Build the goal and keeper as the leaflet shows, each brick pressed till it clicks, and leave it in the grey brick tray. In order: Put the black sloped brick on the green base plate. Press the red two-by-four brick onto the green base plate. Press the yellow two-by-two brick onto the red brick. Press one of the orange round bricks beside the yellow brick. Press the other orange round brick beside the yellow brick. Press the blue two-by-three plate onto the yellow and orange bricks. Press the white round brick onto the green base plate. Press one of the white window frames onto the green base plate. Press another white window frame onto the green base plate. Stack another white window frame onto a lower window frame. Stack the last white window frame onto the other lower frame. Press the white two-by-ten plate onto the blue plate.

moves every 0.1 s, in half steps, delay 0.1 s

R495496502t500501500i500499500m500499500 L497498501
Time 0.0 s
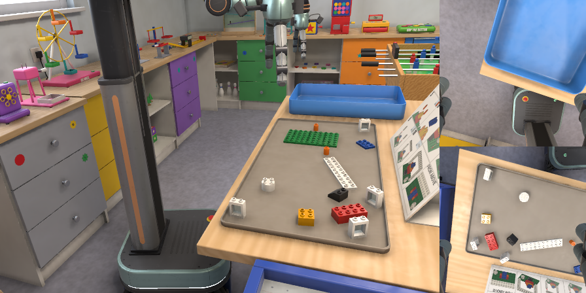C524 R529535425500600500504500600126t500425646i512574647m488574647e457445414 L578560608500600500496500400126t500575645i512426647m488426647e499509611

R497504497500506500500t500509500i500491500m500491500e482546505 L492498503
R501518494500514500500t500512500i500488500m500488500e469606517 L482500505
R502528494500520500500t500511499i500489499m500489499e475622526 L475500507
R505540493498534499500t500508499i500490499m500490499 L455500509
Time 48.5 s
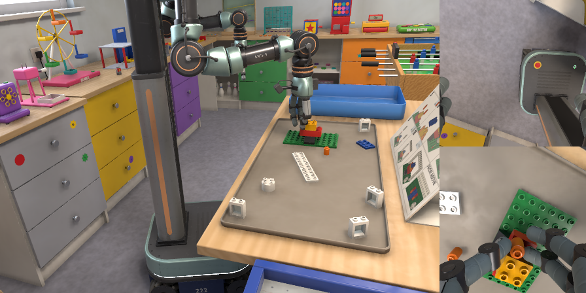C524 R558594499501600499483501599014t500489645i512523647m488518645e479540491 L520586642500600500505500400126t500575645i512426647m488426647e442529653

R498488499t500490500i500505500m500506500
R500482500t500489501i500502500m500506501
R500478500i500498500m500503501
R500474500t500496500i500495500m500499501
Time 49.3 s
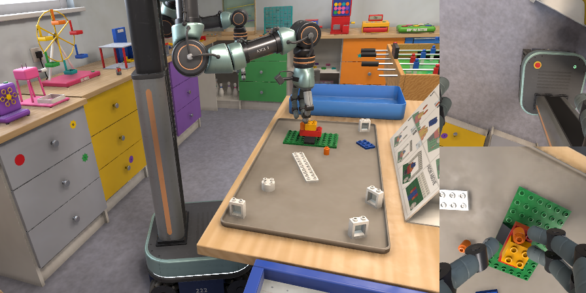C524 R560587495501600499493501600029t500477645i512523647m488522647e483538484 L520586642500600500505500400126t500575645i512426647m488426647e442529653

R542512438502580501500
R543520436500586500500
R540524439500582500500
R530528450500562500500
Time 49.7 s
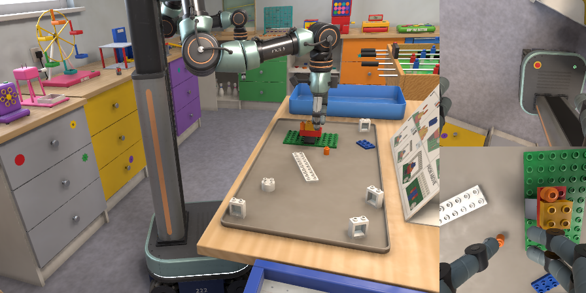C524 R569590482500600499548501588029t500477645i512523647m488522647e491534476 L520586642500600500505500400126t500575645i512426647m488426647e442529653

R519532467500536500500
R509520484501516498500
R502506494
hold
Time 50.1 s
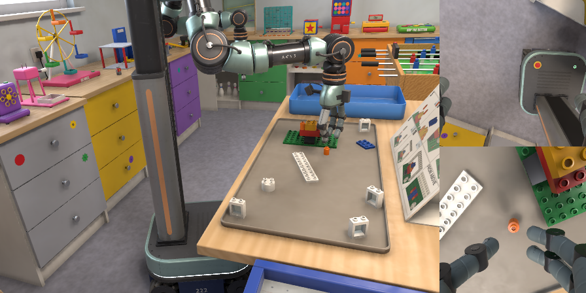C524 R573595476500600500568500574029t500477645i512523647m488522647e494533475 L520586642500600500505500400126t500575645i512426647m488426647e442529653

hold
hold
hold
R498498504
hold
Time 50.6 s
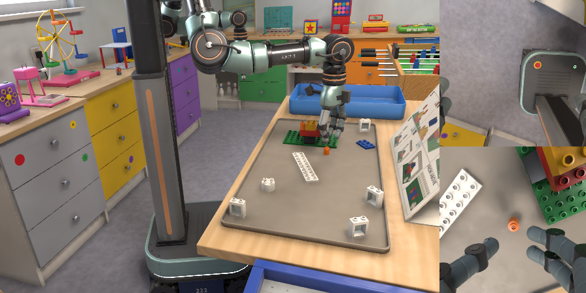C524 R573595476500600500567500574029t500477645i512523647m488522647e494533475 L520586642500600500505500400126t500575645i512426647m488426647e442529653

hold
hold
R499520502
R499542502
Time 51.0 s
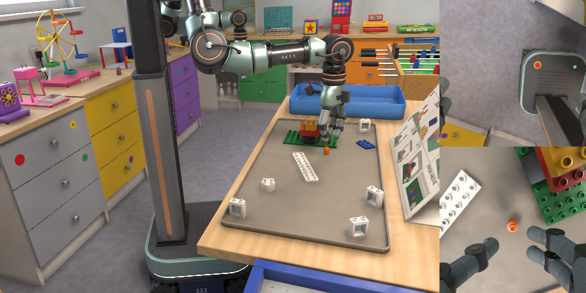C524 R573596476500600500567500574029t500477645i512523647m488522647e494533476 L520586642500600500505500400126t500575645i512426647m488426647e442529653

R498548499
R498540499498500499500
R497520501
R497506501
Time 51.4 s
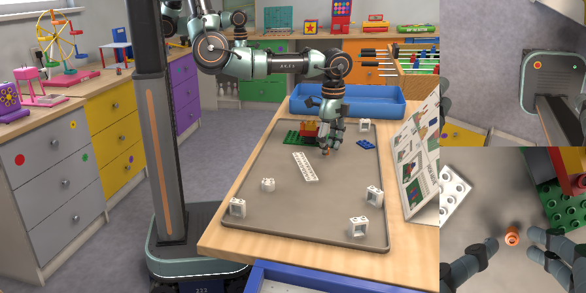C524 R573605476500600500567500574029t500477645i512523647m488522647e495535479 L520586642500600500505500400126t500575645i512426647m488426647e442529653

hold
hold
Rt500506501i500496501
Rt500509499i500491498
Rt500509498i500491497
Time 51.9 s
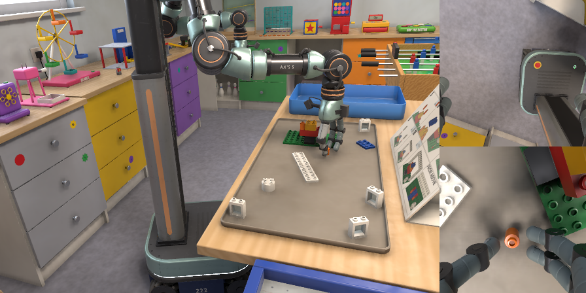C524 R573605476500600499567500574019t500483645i512517646m488522647e495535479 L520586642500600500505500400126t500575645i512426647m488426647e442529653

Rt500510497i500491497
Rt500509498i500492498
Rt500508499i500492498
Ri500492497
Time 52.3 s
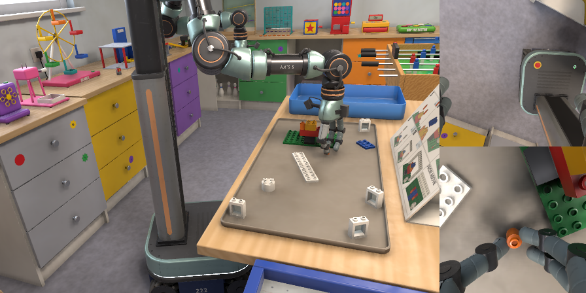C524 R573605476500600499567500574013t500488645i512515645m488522647e495535479 L520586642500600500505500400126t500575645i512426647m488426647e442529653

Rt500508499
Rt500509498
hold
Ri500491496
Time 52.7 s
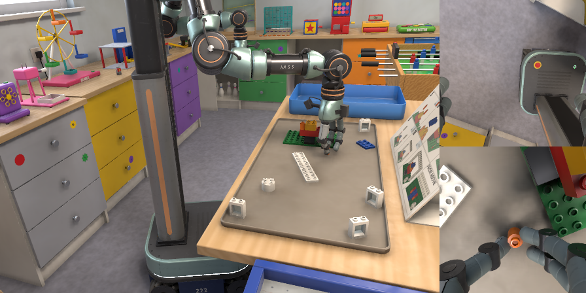C524 R573605476500600499567500574012t500490646i512515645m488522647e494535479 L520586642500600500505500400126t500575645i512426647m488426647e442529653

hold
R499496502
R499480508
R498462519500504500500
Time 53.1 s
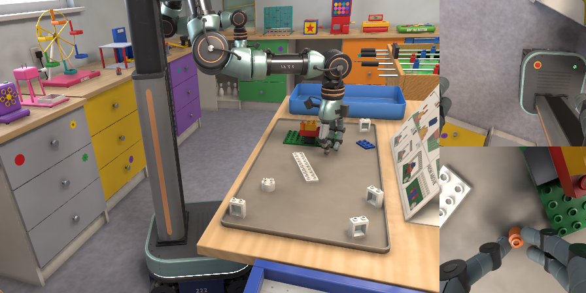C524 R573602478500600499568500574011t500491646i512516645m488522647e494535479 L520586642500600500505500400126t500575645i512426647m488426647e442529653

R496450535500508500500
R495444552500510500500
R497444558500512500500
R498450556500512500500
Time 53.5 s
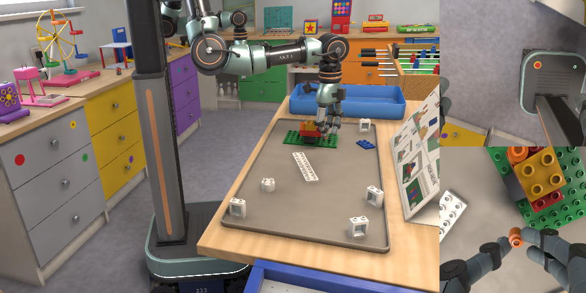C524 R573593487500600499572500569011t500491646i512516645m488522647e493537483 L520586642500600500505500400126t500575645i512426647m488426647e442529653

R498460545502508501500
R498470534502506501500
R497484516
hold
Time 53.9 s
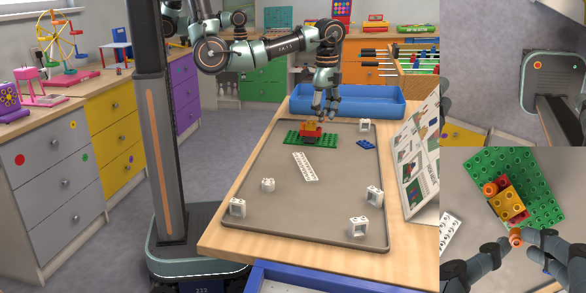C524 R573586494500600500576500565011t500491646i512516645m488522647e494538488 L520586642500600500505500400126t500575645i512426647m488426647e442529653

R498500499
hold
hold
hold
R496516500
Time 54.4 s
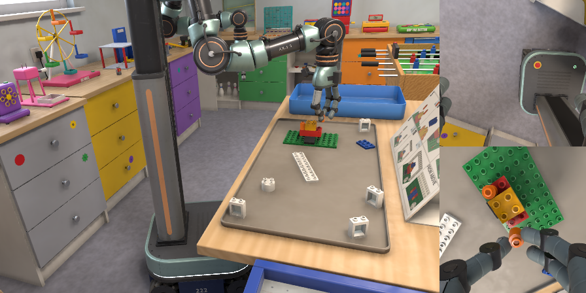C524 R573587494500600500576500565011t500491646i512516645m488522647e494538488 L520586642500600500505500400126t500575645i512426647m488426647e442529653

R492532499497498501500
R489528500
R492514503
R492506503
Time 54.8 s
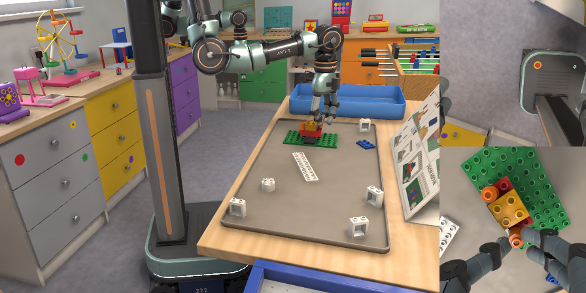C524 R572592494499600499575501566011t500491646i512516645m488522647e493539490 L520586642500600500505500400126t500575645i512426647m488426647e442529653

R495504502
R498502499
hold
R500500500
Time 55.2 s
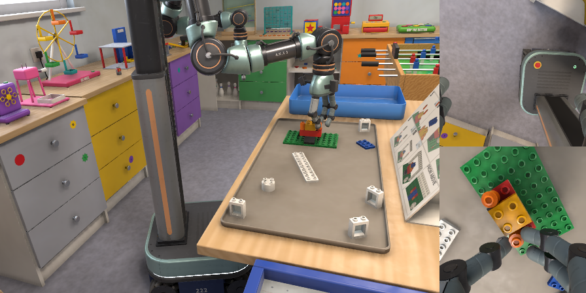C524 R571593494499600499575501566011t500491646i512516645m488522647e492539490 L520586642500600500505500400126t500575645i512426647m488426647e442529653

R499500502
R497498503
R495498502
R494498499
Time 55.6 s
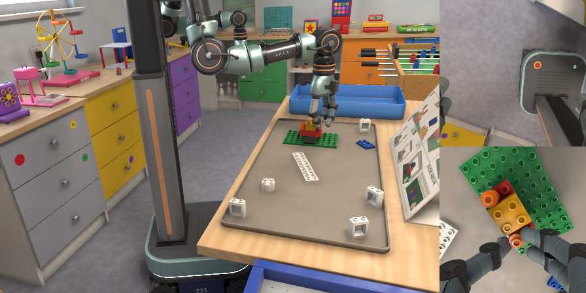C524 R571593494500600499575501566011t500491646i512516645m488522647e492539490 L520586642500600500505500400126t500575645i512426647m488426647e442529653

R494500498
R497500497
R502498496
hold
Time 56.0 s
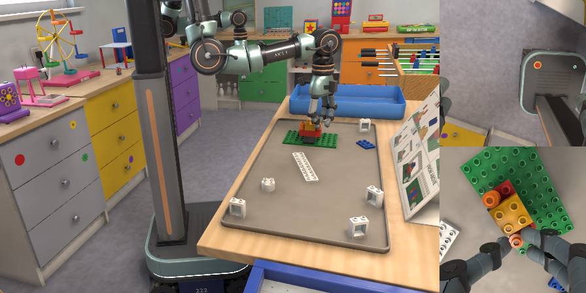C524 R571593494500600499575501566011t500491646i512516645m488522647e492539490 L520586642500600500505500400126t500575645i512426647m488426647e442529653

R502500501
R499500502
R497500501
R497504501
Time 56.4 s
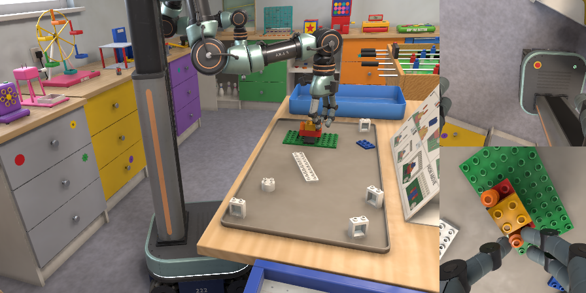C524 R571593494499600499575501566011t500491646i512516645m488522647e492539490 L520586642500600500505500400126t500575645i512426647m488426647e442529653

R497508501
R497510501
R497510501
hold
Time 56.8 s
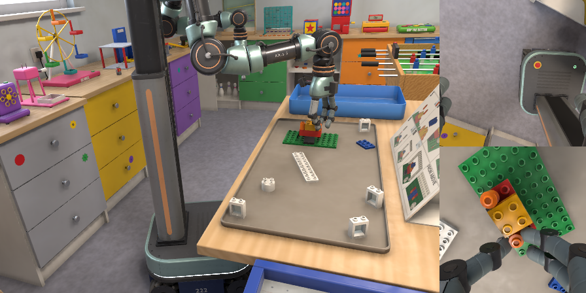C524 R571594494500600499575501566011t500491646i512516645m488522647e492539490 L520586642500600500505500400126t500575645i512426647m488426647e442529653

hold
R497502501t500505498i500493498
R496500500t500502499i500497499
R496498500t500499500i500501500m500501500
R497496501t500498500i500502500m500503500
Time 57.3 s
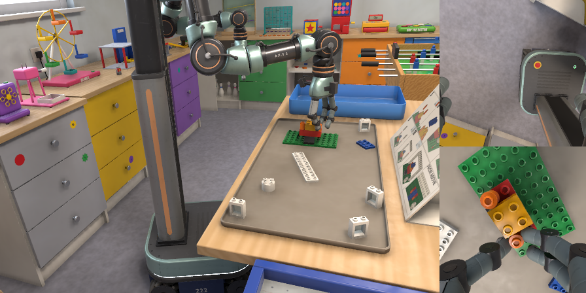C524 R571594494500600499575501566014t500489646i512518645m488522647e492539490 L520586642500600500505500400126t500575645i512426647m488426647e442529653

R497492501t500497500i500503500m500504500
R498488499t500496500i500504500m500505500
R498482499t500488500i500507501m500504500
R498478499i500504501m500501500
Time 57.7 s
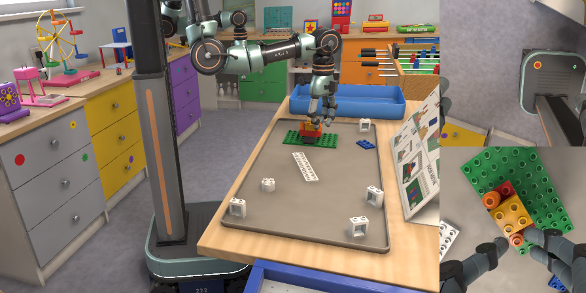C524 R571592494499600499575501566024t500484646i512522645m488527647e492539490 L520586642500600500505500400126t500575645i512426647m488426647e442529653

R500474500i500501501m500497500
R504472500m500495500
R533472495
R561476489
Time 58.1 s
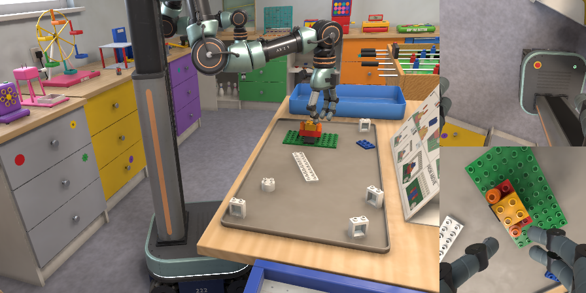C524 R573587494500600499575501566030t500476646i512523646m488524647e495538489 L520586642500600500505500400126t500575645i512426647m488426647e442529653

R571480487
R557486490
R533490495
hold
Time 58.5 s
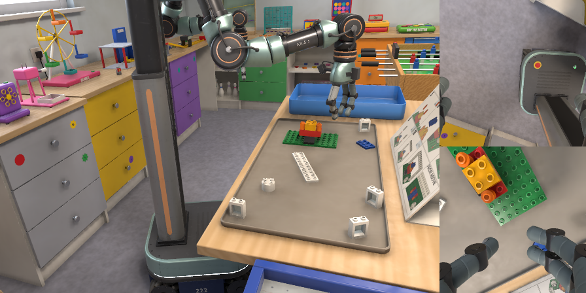C524 R586584492499600499575501566029t500476646i512523646m488523647e507536490 L521586642500600500505500400126t500575645i512426647m488426647e442529653

hold
hold
hold
R500498500
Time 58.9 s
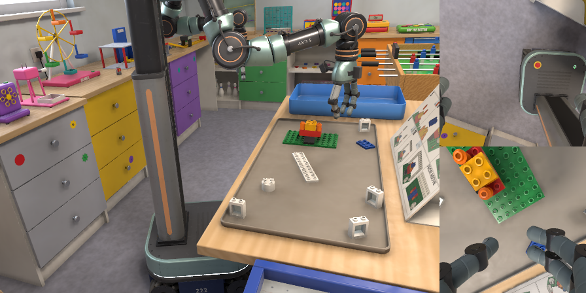C524 R585584492500600499575501566029t500476646i512523646m488523647e507536490 L520586642500600500505500400126t500575645i512426647m488426647e441529653

R501498498
hold
R498498499
hold
hold
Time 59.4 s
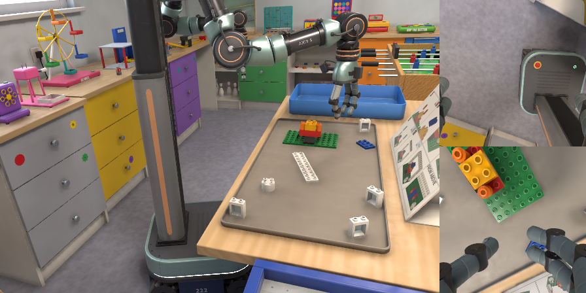C524 R586584491500600499575501566029t500476646i512523646m488523647e507536490 L520586642500600500505500400126t500575645i512426647m488426647e441529653

Rt500498501i500502501m500502501
Rt500485504i500515504m500515504
Rt500467504i500530504m500533504
Rt500457500i500543500m500539500
Rt500465496i500533497m500535496
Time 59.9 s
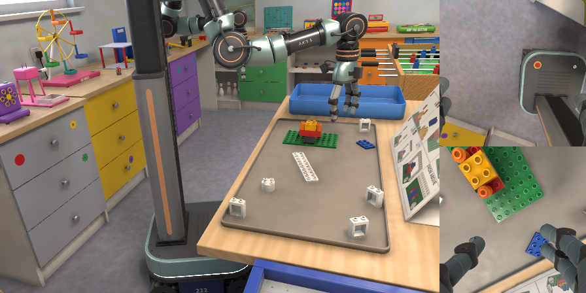C524 R586584491500600499575501566090t500445651i512552651m488552651e507536490 L520586642500600500505500400126t500575645i512426647m488426647e442529653

Ri500522495m500522495
Rt500491497i500510497
Rt500496498
hold
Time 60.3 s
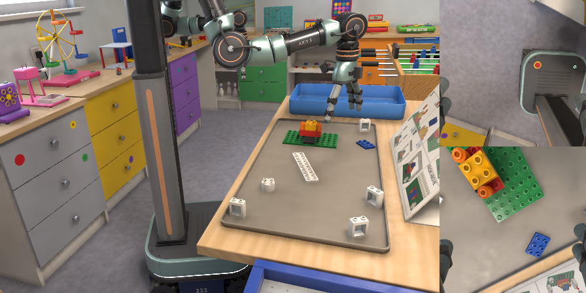C524 R586584492500600499575501566126t500425646i512573647m488573647e507536490 L520586642500600500505500400126t500575645i512426647m488426647e442529653

R510506498501486498500t500508500i500491500m500492500
R527520494501460498500t500512500i500488500m500488500
R540532493500436500500t500511500i500489500m500489500
R543534492500420500500t500508499i500490499m500489499
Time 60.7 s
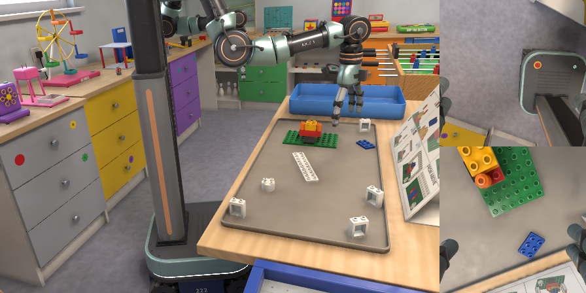C524 R591588491500600499556501583109t500436646i512562647m488562647e511535491 L520586642500600500505500400126t500575645i512426647m488426647e442529653

R542532494500414500500t500507500i500489500m500489500
R540530493500412500500t500506500i500489500m500489500
R540530493500416500500t500506500i500488500m500488499
R539530491501428498500t500507500i500489496m500488495
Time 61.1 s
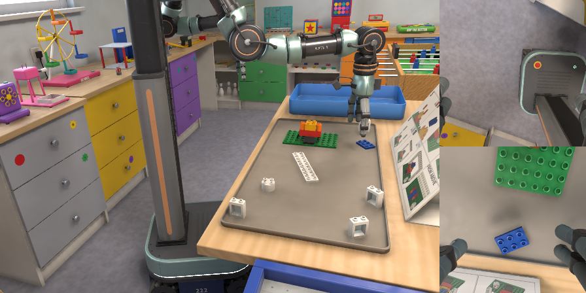C524 R601596489500600500490500600084t500445646i512547647m488546646e521531494 L520586642500600500505500400126t500575645i512426647m488426647e441529653

R529522493501452498500t500508500i500489491m500488490
R514510497500478500500t500509499i500494493m500494493
R502500501498494499500t500509496i500496493m500496493
Rt500509492i500497495m500498496
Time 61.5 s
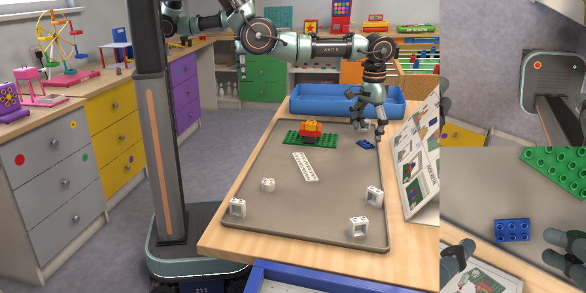C524 R604598488500600499475501597063t500456643i512536637m488536636e526528495 L520586642500600500505500400126t500575645i512426647m488426647e441529653

Rt500508491
R497512501t500505493i500499498
R496538500t500503495
R496554500t500502501i500498499m500497499
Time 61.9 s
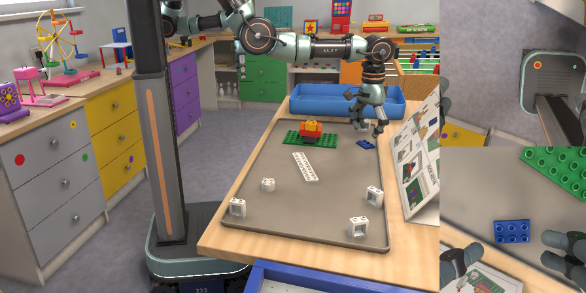C524 R603603488500600499475501597054t500464634i512535634m488535635e526528495 L520586642500600500505500400126t500575645i512426647m488426647e441529653

R498552499501500498500t500498502i500500499m500500499
R498536499t500501500i500499500m500499500
R496516498t500501497i500501500m500501500
hold
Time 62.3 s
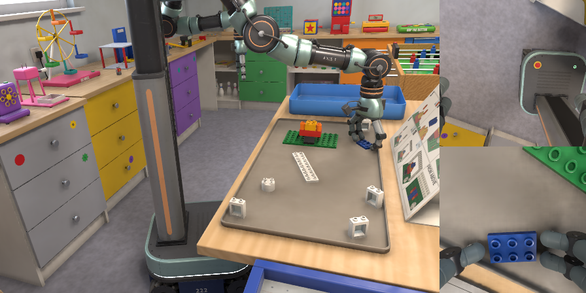C524 R604609488501600499475501597053t500464634i512534634m488534634e528527496 L520586642500600500505500400126t500575645i512426647m488426647e441529653

hold
Rt500501499
Rt500505496i500495497m500495497
R497502501
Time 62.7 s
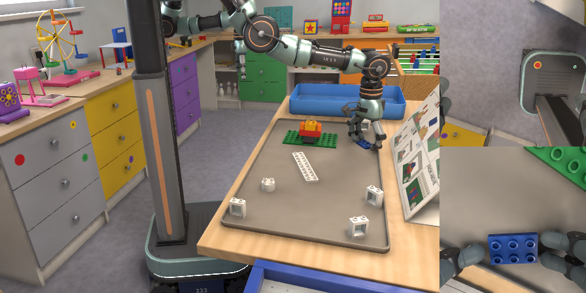C524 R603610488501600500475500597051t500466632i512533633m488533633e528527496 L520586642500600500505500400126t500575645i512426647m488426647e441529653

Rt500504498i500495498
Ri500497499m500497499
Rt500497502i500494499m500494499
Ri500500499
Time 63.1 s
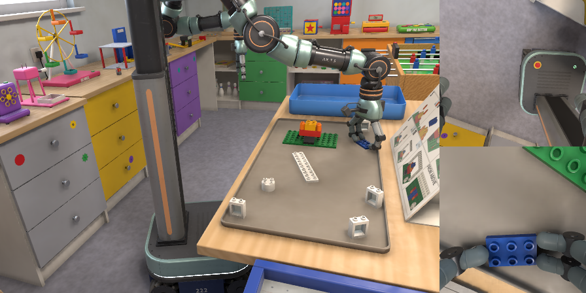C524 R603610488501600500475500597044t500468630i512529631m488529631e528527497 L520586642500600500505500400126t500575645i512426647m488426647e441529653

R498498499t500501500i500499499m500499499
Rt500504499i500498499
R498496499t500505497m500500499
R498488499m500498500
